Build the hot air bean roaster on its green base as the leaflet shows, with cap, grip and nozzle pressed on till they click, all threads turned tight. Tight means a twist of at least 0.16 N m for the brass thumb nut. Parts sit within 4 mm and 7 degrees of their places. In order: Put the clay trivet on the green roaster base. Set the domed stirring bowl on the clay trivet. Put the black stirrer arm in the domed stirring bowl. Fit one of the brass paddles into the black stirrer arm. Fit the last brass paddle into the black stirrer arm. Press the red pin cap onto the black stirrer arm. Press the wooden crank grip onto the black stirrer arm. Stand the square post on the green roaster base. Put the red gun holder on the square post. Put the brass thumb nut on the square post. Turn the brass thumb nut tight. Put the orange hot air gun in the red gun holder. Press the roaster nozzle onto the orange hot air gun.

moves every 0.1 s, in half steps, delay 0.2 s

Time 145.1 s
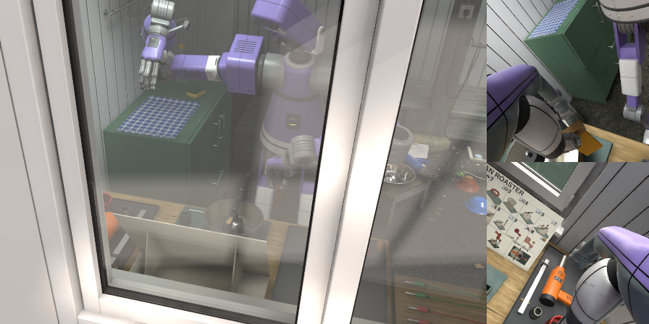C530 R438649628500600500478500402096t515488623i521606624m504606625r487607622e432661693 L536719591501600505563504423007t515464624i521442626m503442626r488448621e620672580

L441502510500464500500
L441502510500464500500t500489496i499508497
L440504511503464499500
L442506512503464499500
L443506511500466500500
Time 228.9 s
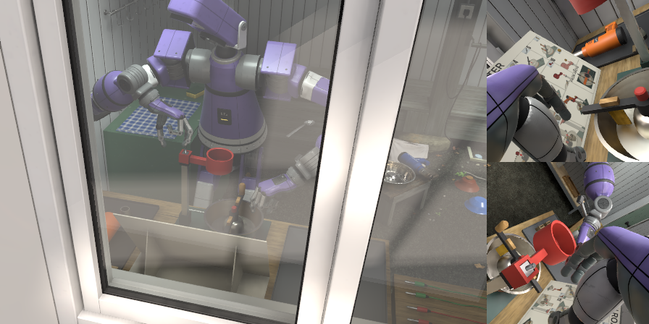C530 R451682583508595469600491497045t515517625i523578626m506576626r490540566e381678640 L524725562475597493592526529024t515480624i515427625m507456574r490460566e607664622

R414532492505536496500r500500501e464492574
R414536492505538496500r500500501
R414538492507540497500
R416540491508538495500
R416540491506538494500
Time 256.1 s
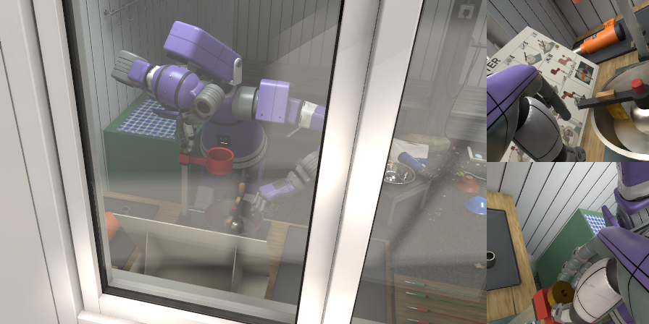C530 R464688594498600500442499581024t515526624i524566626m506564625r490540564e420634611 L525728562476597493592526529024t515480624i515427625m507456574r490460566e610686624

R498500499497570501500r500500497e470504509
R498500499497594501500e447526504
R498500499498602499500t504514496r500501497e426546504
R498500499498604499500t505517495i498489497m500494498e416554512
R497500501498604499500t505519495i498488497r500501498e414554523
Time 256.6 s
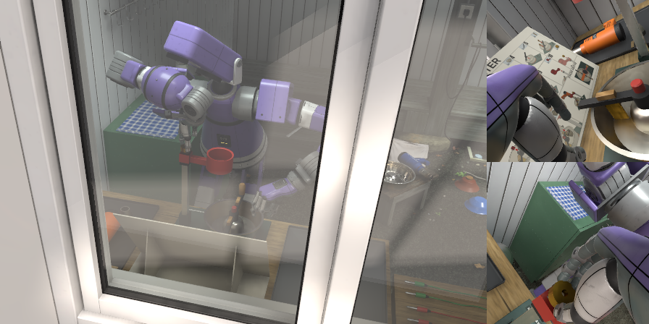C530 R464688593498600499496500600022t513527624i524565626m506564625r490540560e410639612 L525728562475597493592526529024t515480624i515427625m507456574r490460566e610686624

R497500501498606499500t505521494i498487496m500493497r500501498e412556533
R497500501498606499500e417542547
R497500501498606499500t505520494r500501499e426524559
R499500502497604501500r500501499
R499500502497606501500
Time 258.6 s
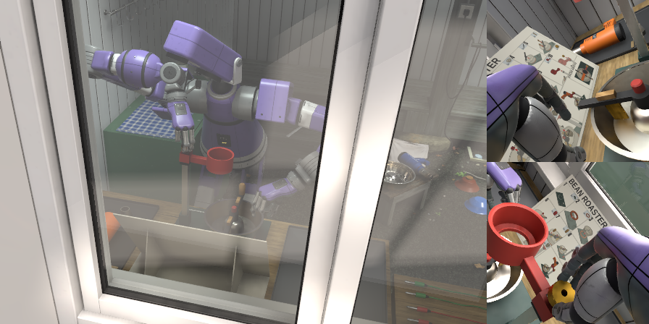C530 R463688594498600500534501406022t515527624i524565626m506564625r490543555e383640639 L525728562476597493592526529024t515480624i515427625m507456574r490460566e610686624

Rt500499500m500501500
Rt500499500i499502500m500502500
Rt500498500i500502500m500503500
Rt500495500i500506500m500507500r500499502
Rt501495499m500507500r500499505
Rt501497500i500504499r500499506
Rr500499505
R500500500500498500500t500498500i500502499m500503500r500499505
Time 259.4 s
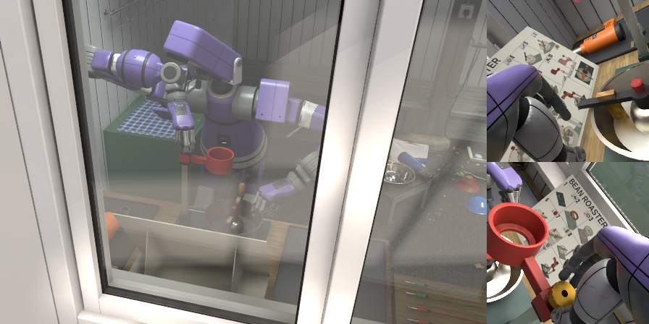C530 R463689594498600500534501406037t514520624i524573626m506572625r490542559e383640639 L525728562476597493592526529024t515480624i515427625m507456574r490460566e610686624

R501500503500486500500t500497500i500504500m500504500r500499504e489522495
R501500506498466499500r500499503e478552490
R500502504500434500500e469576489
R497502501502408501500
R498500499503396499500
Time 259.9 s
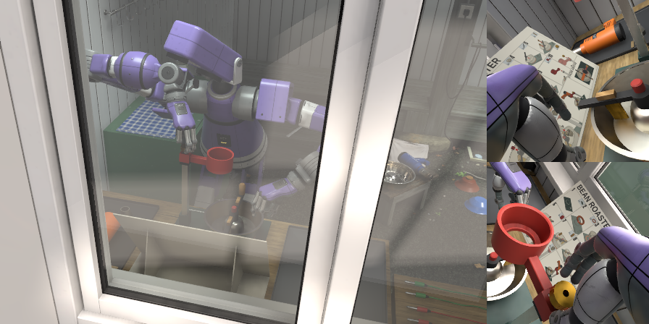C530 R464689594498600499550501413044t515517624i524577625m506577625r490540565e379649637 L525729562475597493592526529024t515480624i515427625m507456574r490460566e610686624

R501500498503394499500
R501500498502394501500
R501500498502394501500e534532436
R499500497504394500500
R501502498503392502500e558518425 Le500502500
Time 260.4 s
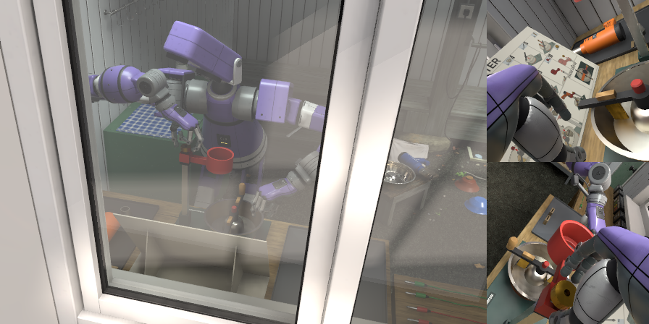C530 R463688594498600499599502490045t515517624i524577625m506577625r490540566e380663627 L525728562476597493592526529024t515480624i515427625m507456574r490460566e610686624

R501502498502394501500
R503500499502394501500e572498432
R503500499502396504500
R501500498502394504500e578486446
R501502498502394504500e572458466
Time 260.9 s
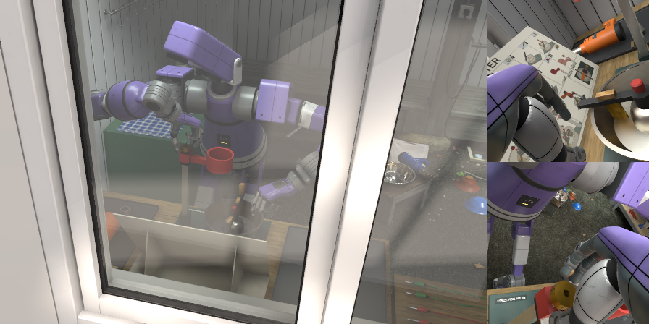C530 R463689594499600499570501571045t515517624i524577625m506577625r490540566e393666612 L525728562476597493592526529024t515480624i515427625m507456574r490460566e610686624

R502500501501392503500e566396493
R502498501501394503500e569358518
R499496502501398503500t500502500i500497500m500498500e572362532
R500500500501420503500t501505500i500498500m500499500e558408528
R500500500500442500500t501512498i499495499m500496499r500501498e539444521
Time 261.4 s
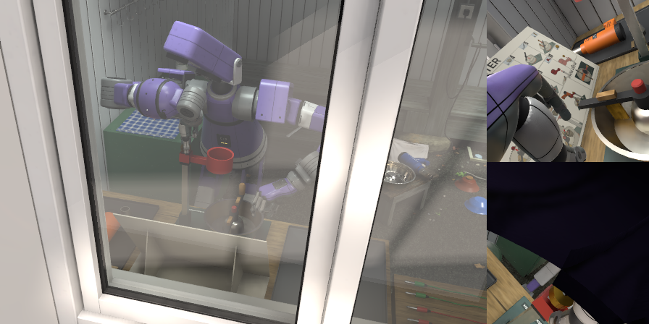C530 R464689594499600500480500598045t515517624i524577625m506577625r490540566e412648606 L525728562476597492592526529024t515480624i515427625m507456574r490460566e610686624

R500500500500470500500t500503500i500499500m500499500r500500501
Rt500497500r500500501
hold
Rt500501500i500498500m500498500
Ri500496500m500496500
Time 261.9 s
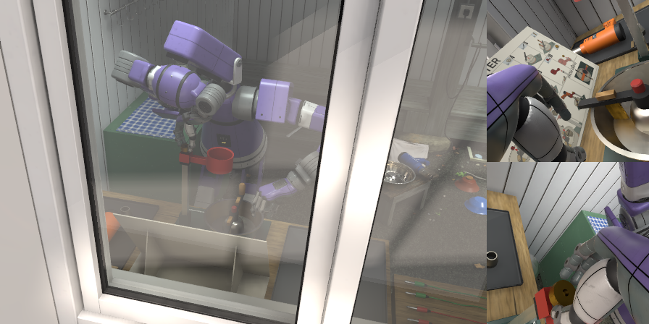C530 R464689594498600500439499580038t515522624i524574625m506574625r490540566e421634611 L525728562476597493592526529024t515480624i515427625m507456574r490460566e610686624

Ri500496500
Rt500503500i500496500m500496500
Rt500503500i500496500m500496500
Ri500496500m500496500
Rt500503500i500496500m500496500
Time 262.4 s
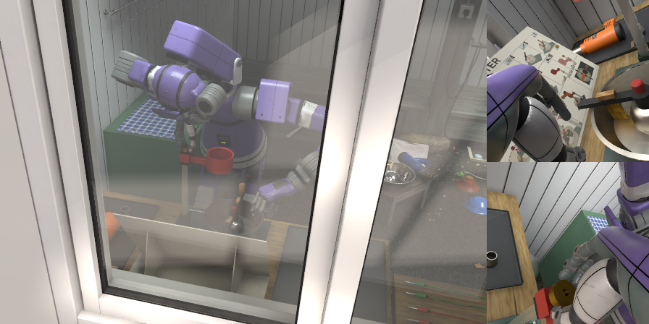C530 R464689594498600500440499580030t515524624i524569625m506570625r490540566e421634611 L525728562476597493592526529024t515480624i515427625m507456574r490460566e610686624

Rt500499500i500501500m500496500
Rt500502500i499499500m500499500
Rt500509498i499496499m500497499r500500498
Rt501515496i499492498m500495497r500500497
Rt501511497i499494498m500496498
R500500500500502500500t501512497i499494498m500495498r500500497
R500500500500514500500r500500497
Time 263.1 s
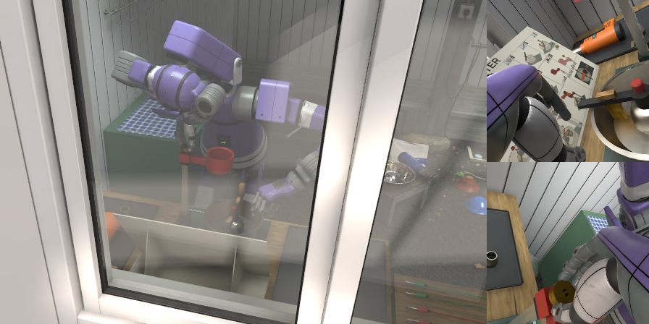C530 R464689594498600500440499580024t515527624i524566625m506566625r490540564e421634611 L525728562476597493592526529024t515480624i515427625m507456574r490460566e610686624

R500500500500534500500t501513497i499493498m500493498e491496506
R498500499498566499500r500500497
R498500499497592498500t501514497i499492499e452518507
R498500499498604499500r500501497e432540506
R498500499498606499500t502516496i499491498m499492497e422554507
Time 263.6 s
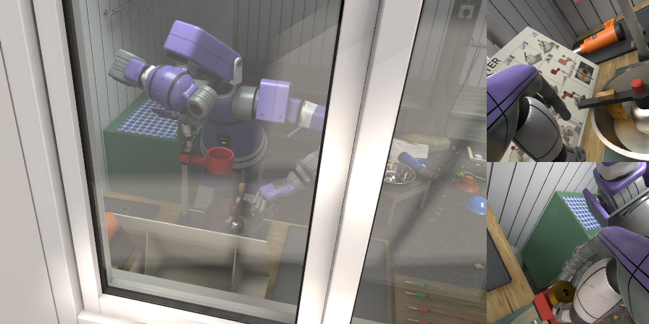C530 R464689594498600499471500596024t515527624i524566625m506566625r490540560e418634612 L525728562475597493592526529024t515480624i515427625m507456574r490460566e610686624

R498500499498606499500t503518494i499491497m499491496r500501498e412558519
R498500499498608499500m500491497r500501498e412556529
R498500499498606499500e416550541
R497500501498606499500r500501499
R499500502498606499500e431514567
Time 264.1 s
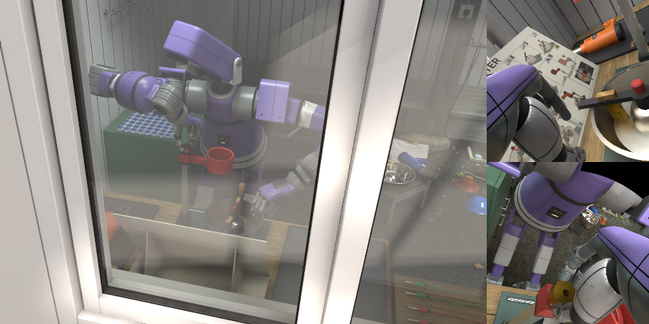C530 R463689593497600500570502571023t515527624i524565625m506566625r490542556e394649618 L525728562475597493592526529024t515480624i515427625m507456574r490460566e610686624

R499500502498608499500
R499500502497604501500e451500568
R499500502497604501500e463498562
R500500500497604501500
R500500500497604501500
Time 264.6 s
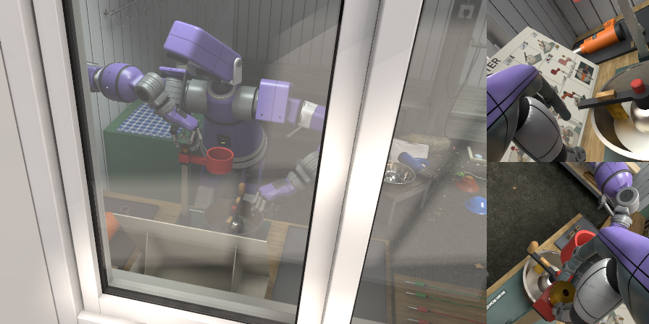C530 R463689594497600501598503481023t515527624i524566625m507566625r490543556e379650635 L525729562475597493592526529024t515480624i515427625m507456574r490460566e610686624

R502500501497602501500
R502500501497598501500e516460508
R500500500496580502500e519482481
R499500497496562502500e520492470
R499500497497534501500
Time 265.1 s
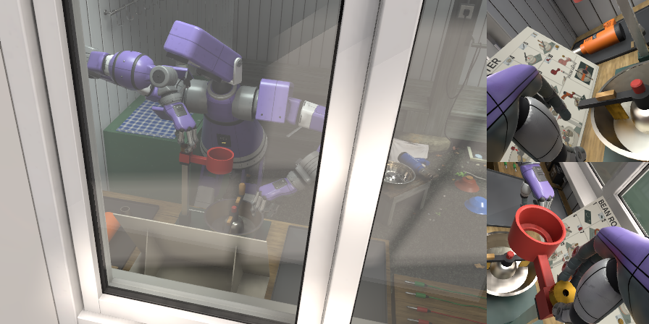C530 R463689594499600501553502415023t515527624i524565625m507566625r490543556e380642642 L525728562475597493592526529024t515480624i515427625m507456574r490460566e610686624

R500498500499512502500
hold
Rt504518495
hold
hold
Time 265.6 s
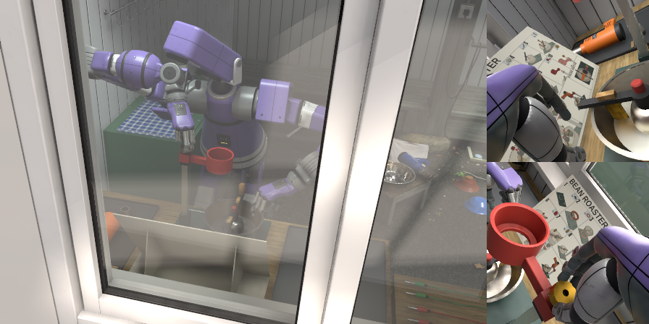C530 R463689594498600500534501406023t515527624i524565625m507566625r490543556e383641639 L525728562476597493592526529024t515480624i515427625m507456574r490460566e610686624

hold
hold
R502498501
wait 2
Rt502515496i499493498m499493497
Rt501506499i499497499m500497499
Rt500499500i500501500m500501500
Rt500499500i500501500
Rt500499500i500502500m500502500
Rt500498500i500502500m500502500
Rt500496500i500505500m500505500r500500501
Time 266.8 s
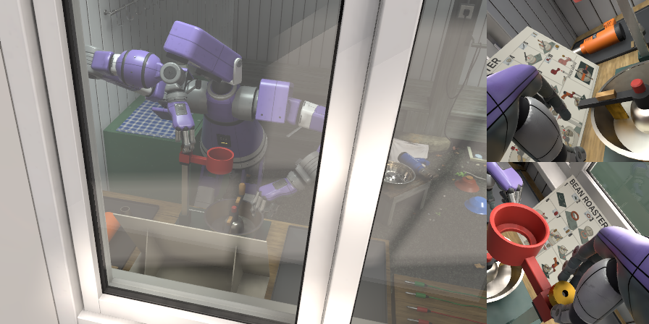C530 R463688594498600500534501406029t515524624i524568625m506568625r490543556e383640638 L525728562476597493592526529024t515480624i515427625m507456574r490460566e610686624

Rt500496500i500505500m500505500r500499505
Rr500497506
Rr500498507
Rt500498500i500502500m500502500r500499505
R501500503500488500500t500496500i500504500m500504500r500500504e492520495
R501500503500472500500e480542490
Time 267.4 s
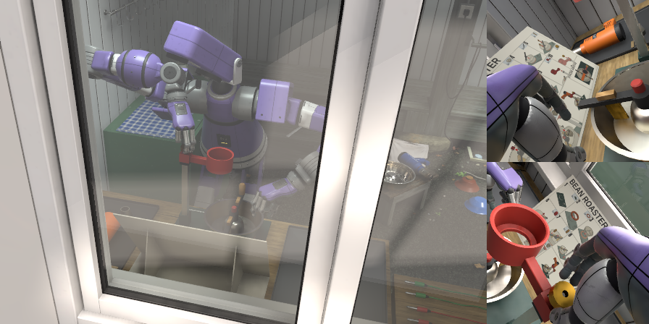C530 R463688594498600500534501406038t515520624i524573625m506573625r490540564e383640638 L525728562476597493592526529024t515480624i515427625m507456574r490460566e610686624

R499502502500442500500e470572488
R497502501502412501500
R498502499503398499500
R499498497503394499500
R501500498503394499500
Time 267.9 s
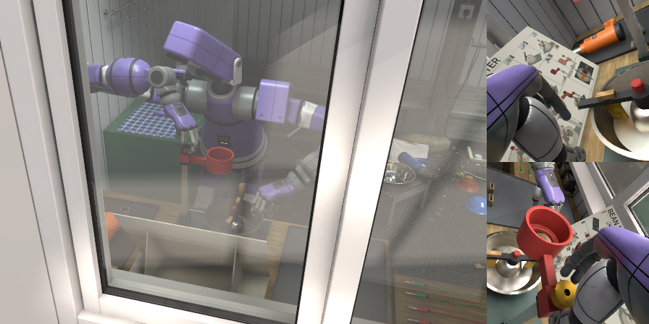C530 R463689594497600500575502434045t515517624i524577625m506577625r490540566e378653636 L525728562476597493592526529024t515480624i515427625m507456574r490460566e610686624

R501500498503394499500e527534444
R501502498502392501500
R501500498502394501500
R501500498502394501500e564514427
R501502498503394502500e569498433
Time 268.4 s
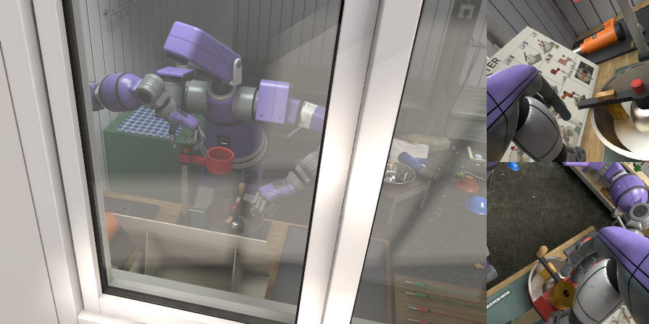C530 R463688594498600499594502535045t515517624i524577625m506577625r490540566e385666620 L525728562476597493592526529024t515480624i515427625m507456574r490460566e610686624

R502502501503394502500
R502502501502394504500e577492443
R501500498501392503500e575462461 Le500500500
R503498499501394503500e567404489
R502498501501394503500e568360516
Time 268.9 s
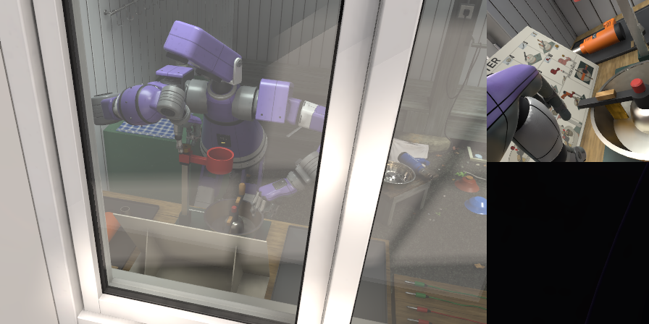C530 R463689594499600500523500597045t515517624i524577625m506577625r490540566e404663605 L525729562476597493592525529024t515480624i515427625m507456574r490460566e610686624

R499498502501398503500t500502500i500498500m500498500e572358532
R500498500501414503500t500505500i499498500e561398530
R500500500500438500500t500502500m500499500e542438523
R500500500500464500500t500505500i500498500m500498500
Rt500499500i500499500m500499500
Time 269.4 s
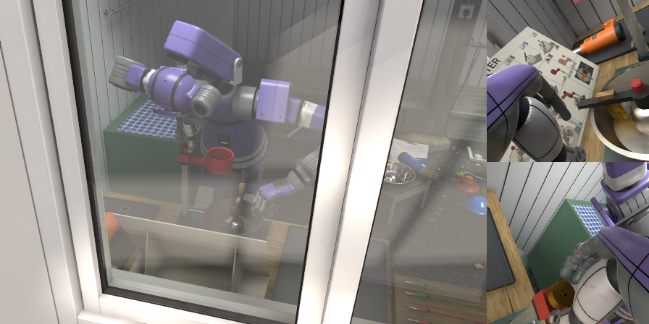C530 R464689594498600500444499583040t515520624i523575625m506575625r490540566e420635610 L525728562475597493592526529024t515480624i515427625m507456574r490460566e610686624

R500500500
R500500500500500500500t500501500i500498500m500498500
R500500500t500504500i500496500m500495500
Ri500496500
Rt500504500i500496500m500495500
Rt500504500i500496500m500495500
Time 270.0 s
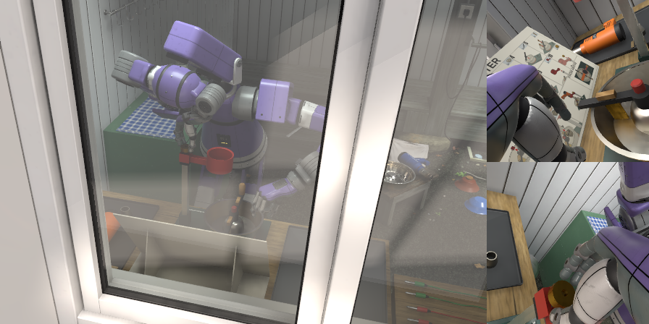C530 R464688594498600500440499580035t515522624i524572625m506572625r490540566e421634611 L525728562475597493592526529024t515480624i515427625m507456574r490460566e610686624

Ri500496500
Rt500499500i500496500m500495500
Rt500502500i500499500m500499500
Rt500509498i500497499m500497499r500500499
Rt501517496i499495499m500495498r500500497
Rt501519495i499493498m499493497
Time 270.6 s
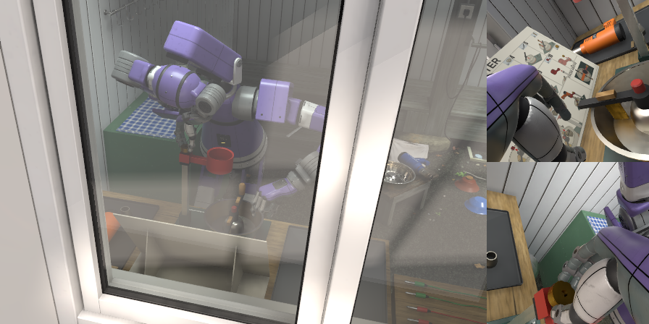C530 R464688594498600500440499580026t515525624i524567625m506565625r490540566e421634611 L525728562476597493592526529024t515480624i515427625m507456574r490460566e610686624

R500500500500512500500i499492498m499492497r500500497
R500500500498528499500t502518495i499490497m499490496r500500497
R498500499498558499500t503519494i499490497
R498500499498588499500r500500497e458516506
R497500498498604499500r500501497e440528509
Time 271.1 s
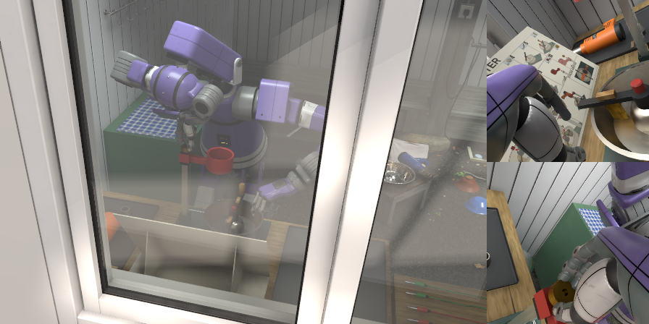C530 R464689594498600499459500591023t514528624i524566625m506565625r490540561e418635611 L525728562475597493592526529024t515480624i515427625m507456574r490460566e610686624

R498500499498606499500i498490497e420546513
R497500501498606499500r500501498e414558516
R497500501498606499500e412560526
R498500499498606499500e416552538
R500500500498606499500r500501499
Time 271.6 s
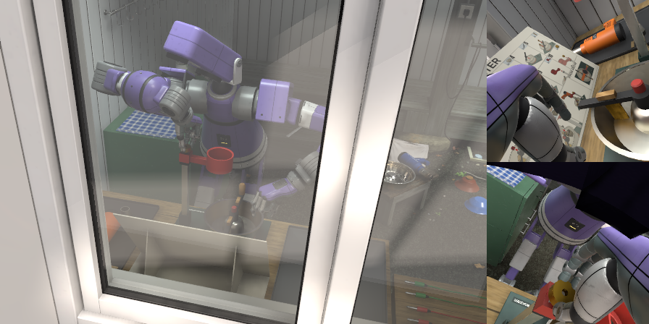C530 R463689594498600500543501590022t515528624i524566625m506565625r490541557e403643614 L525728562475597493592526529024t515480624i515427625m507456574r490460566e610686624

R499500502498606499500e430516564
R499500502497604501500
R499500502496606500500e445500574
R499500502496606500500e457498567
R499500502496606500500
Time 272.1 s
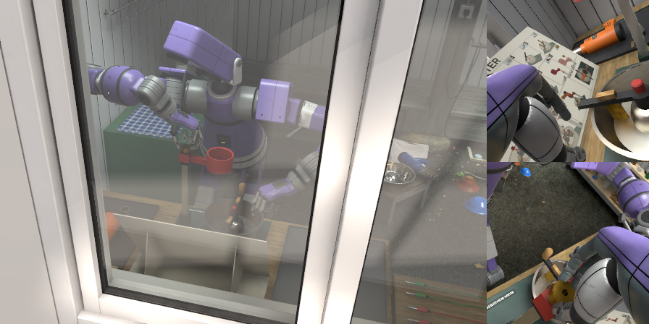C530 R463689594497600500600503505022t515528624i523566625m506565625r490542556e382650631 L525728562475597493592526529024t515480624i515427625m507456574r490460566e610686624

R500500500496606500500
R502500501496602500500
R502500501497596501500e516462513
R500500500497582501500e519480486
R501500498497564501500e520490473
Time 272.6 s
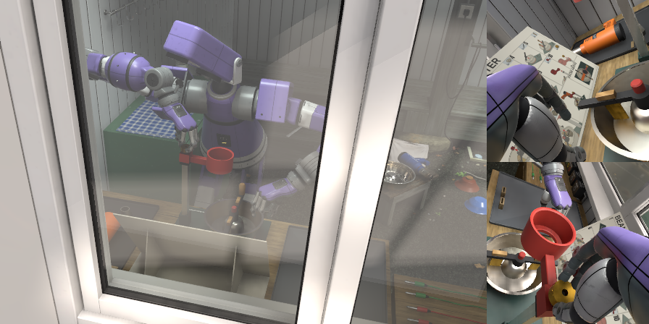C530 R463689594498600501562502421022t515528624i523566625m506564625r490542556e380642643 L525728562475597493592526529024t515480624i515427625m507456574r490460566e610686624

R501500498497540501500
hold
hold
R500500500499500502500
hold
